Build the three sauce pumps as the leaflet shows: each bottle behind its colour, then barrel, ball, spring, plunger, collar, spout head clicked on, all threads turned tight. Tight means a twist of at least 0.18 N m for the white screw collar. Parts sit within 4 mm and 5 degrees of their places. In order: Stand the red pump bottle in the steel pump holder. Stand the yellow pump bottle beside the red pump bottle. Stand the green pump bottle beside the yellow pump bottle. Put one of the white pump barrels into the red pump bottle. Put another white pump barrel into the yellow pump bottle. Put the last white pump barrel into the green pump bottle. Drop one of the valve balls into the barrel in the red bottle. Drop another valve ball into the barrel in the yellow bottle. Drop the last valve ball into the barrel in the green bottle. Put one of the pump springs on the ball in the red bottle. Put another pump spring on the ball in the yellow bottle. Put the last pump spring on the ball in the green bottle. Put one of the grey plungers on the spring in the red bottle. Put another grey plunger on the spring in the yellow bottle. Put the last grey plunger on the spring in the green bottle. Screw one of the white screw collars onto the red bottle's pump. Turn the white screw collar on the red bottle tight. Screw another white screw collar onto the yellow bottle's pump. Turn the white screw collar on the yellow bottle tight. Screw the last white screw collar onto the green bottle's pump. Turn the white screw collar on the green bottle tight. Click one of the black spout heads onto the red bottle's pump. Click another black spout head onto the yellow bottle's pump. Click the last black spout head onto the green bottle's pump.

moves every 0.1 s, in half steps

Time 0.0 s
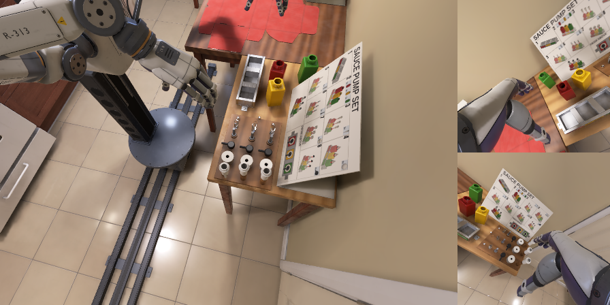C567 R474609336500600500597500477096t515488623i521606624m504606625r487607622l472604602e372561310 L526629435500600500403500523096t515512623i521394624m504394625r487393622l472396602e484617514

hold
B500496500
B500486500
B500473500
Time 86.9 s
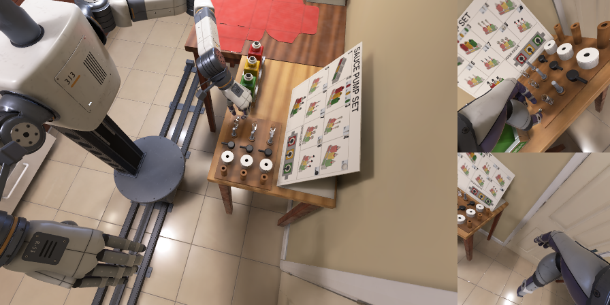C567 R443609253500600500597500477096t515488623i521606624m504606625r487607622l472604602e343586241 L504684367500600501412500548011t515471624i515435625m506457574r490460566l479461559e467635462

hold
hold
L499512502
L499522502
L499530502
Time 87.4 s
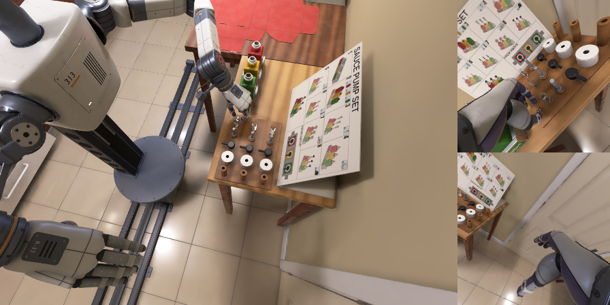C567 R443609253500600500597500477096t515488623i521606624m504606625r487607622l472604602e343586241 L503686368500600501412500548011t515471624i515435625m506457574r490460566l479461559e467636462

L500528500
L500518500
hold
L497506501499502502500
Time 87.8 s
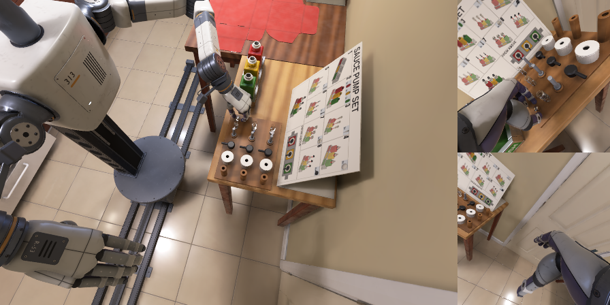C567 R443609253500600500597500477096t515488623i521606624m504606625r487607622l472604602e343586241 L504689368500600500412500548010t515471624i515436625m506457574r490460566l479461559e466638462

Li499499500
hold
hold
L500502500t500496501i500503501
L500500500
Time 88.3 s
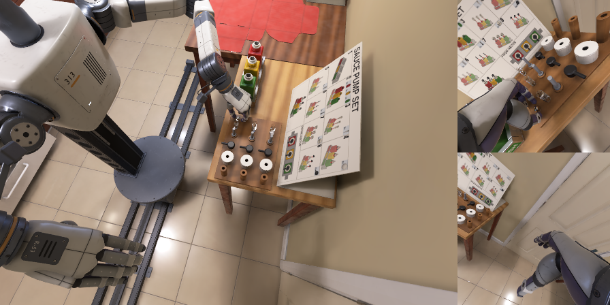C567 R443609253500600500597500477096t515488623i521606624m504606625r487607622l472604602e343587241 L504689368500600500412500548009t515470625i515436626m506456574r490460566l479461559e466638462

Lt500496500i500504500
Lt500497499i501504499
Lt500496499i501506499m500500498r500500499l500500499
Lm500500497r500500498l500500498
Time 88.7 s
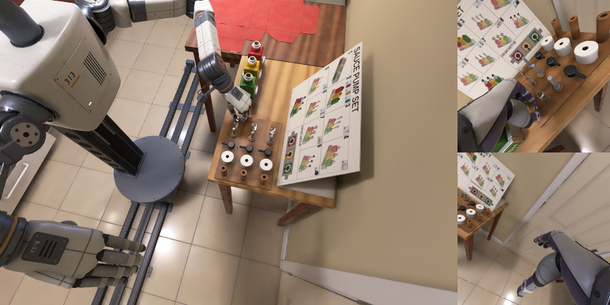C567 R443609253500600500597500477096t515488623i521606624m504606625r487607622l472604602e343586241 L503689368500600500412500548003t515466624i516440625m506456573r490460565l479461559e466638462

hold
Lt500497499m500500498r500499498
L500500500i500503499l500499499
Lm500500499
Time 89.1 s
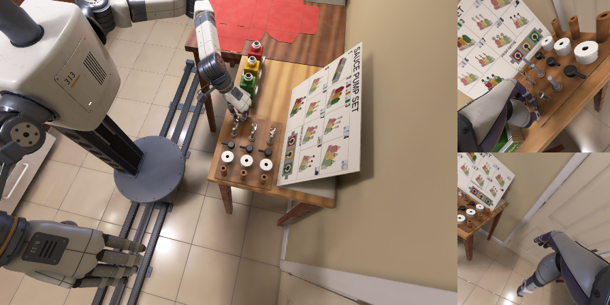C567 R443609253500600500597500477096t515488623i521606624m504606625r487607622l472604602e343586241 L503689368500600500412500548002t515466624i516441625m506456571r491459563l479460557e466638462

hold
L500496500
L500484500
L501466503
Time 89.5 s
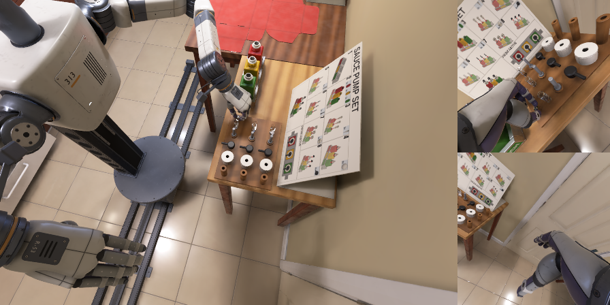C567 R443609253500600500597500477096t515488623i521606624m504606625r487607622l472604602e343586241 L503688368500600500412500548002t515466624i516441625m506456571r491459563l479460557e466637462

L505444518e498464518
L513424535
L520414551
L522412562
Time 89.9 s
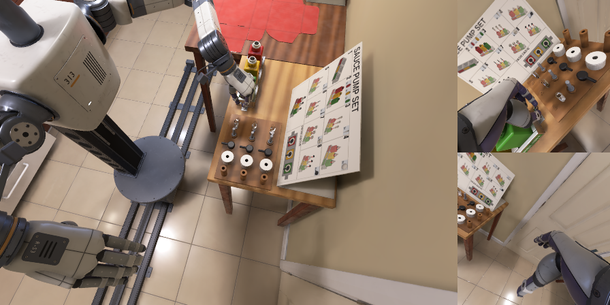C567 R443609253500600500597500477096t515488623i521606624m504606625r487607622l472604602e343586241 L506672375500600500412500548002t515466624i516441625m506456571r491459563l479460557e465630467

L524412566
L523414565
L523426565
L521446559
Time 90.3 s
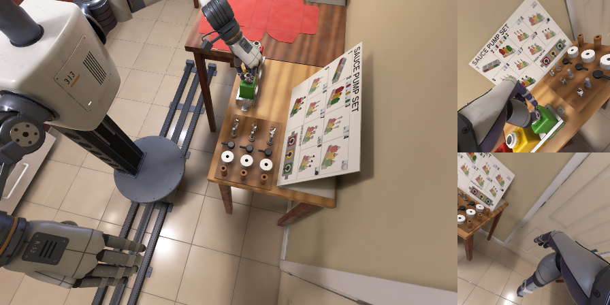C567 R443609253500600500597500477096t515488623i521606624m504606625r487607622l472604602e343586240 L510657387500600500412500548002t515466624i516441625m506456571r491459563l479460557e460623476

L516478546
L511502531
L506512513
hold
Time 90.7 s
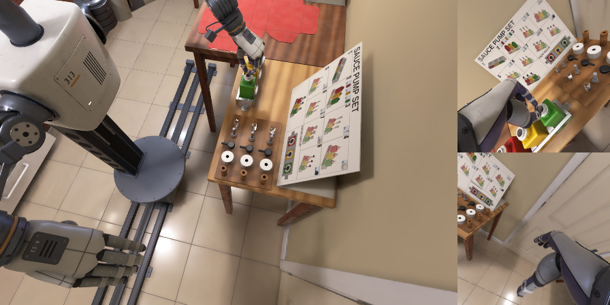C567 R443609253500600500597500477096t515488623i521606624m504606625r487607622l472604602e343586241 L513655394499600500412500548002t515466624i516441625m506456571r491459563l479460557e457622480

hold
hold
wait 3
L498504499
L498510499
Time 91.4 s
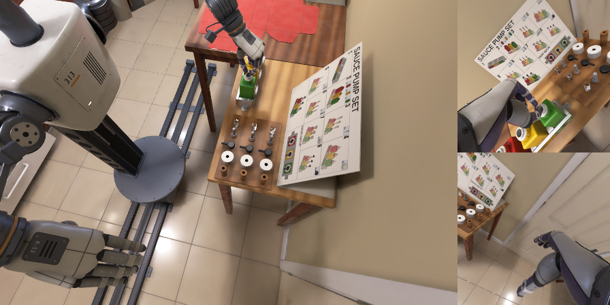C567 R443609253500600500597500477096t515488623i521606624m504606625r487607622l472604602e343586241 L513656394500600500412500548002t515466624i516441625m506456571r491459563l479460557e457622480

L498512499
L500512500
hold
hold
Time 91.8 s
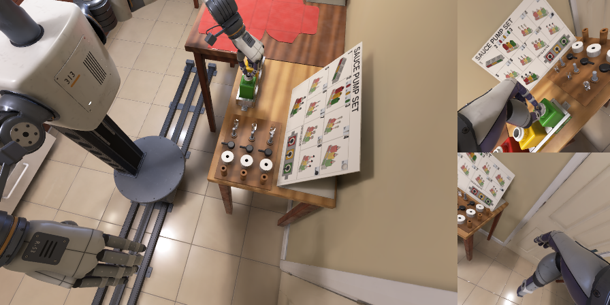C567 R443609253500600500597500477096t515488623i521606624m504606625r487607622l472604602e343586241 L513657394499600500412500548002t515466624i516441625m506456571r491459563l479460557e456623480

hold
Lt500498500i500502500
L500498500t500499500i500501500
Lt500501500i500499500
L500496500t500503500i500497500
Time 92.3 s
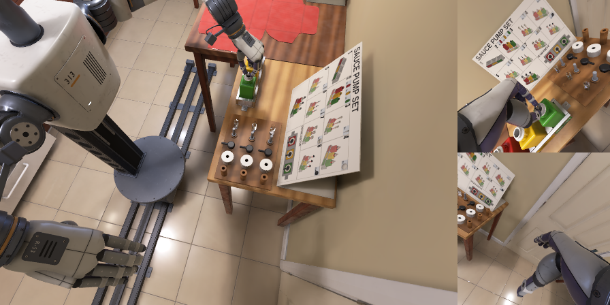C567 R443609253500600500597500477096t515488623i521606624m504606625r487607622l472604602e343586241 L513657394500600500412500548003t515467624i516441626m506456571r491459563l479460557e456623480

L500484500t500505500i499495500e502488497
L500470496t500508500i499492500m500500502r500500501l500500501e505482496
L509474479t500505500r500500502
L519492460t500503500m500500502l500500502
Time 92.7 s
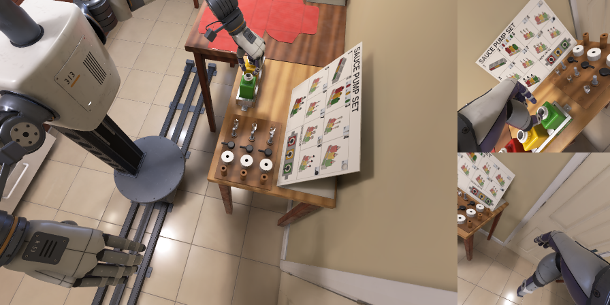C567 R443609253500600500597500477096t515488623i521606624m504606625r487607622l472604602e343587241 L513653391500600500412500548014t515474624i515434626m506456572r491459564l479460558e458621479

L535516435m500500502
L544538417r500501501
L546550406l500501501
L547552404
